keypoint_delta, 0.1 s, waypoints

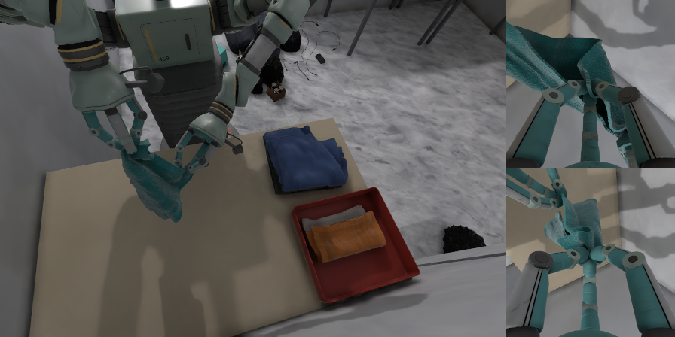R -216 414 245, 11 91 -40, -48 -30 -82, 4, tips 0 -13 144, 10 3 144, -8 3 143. L -137 549 260, -48 31 -82, 72 -39 -57, 1, tips 0 8 148, 5 -7 147, -8 -6 148. Base. Camera 897, 4 90 44, 100 -5 0

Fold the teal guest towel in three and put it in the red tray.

R503507498505497493501487478t500519489i473488480m525488481 L519488492533490477480523519t500471480i469522470m535522469 B500499500
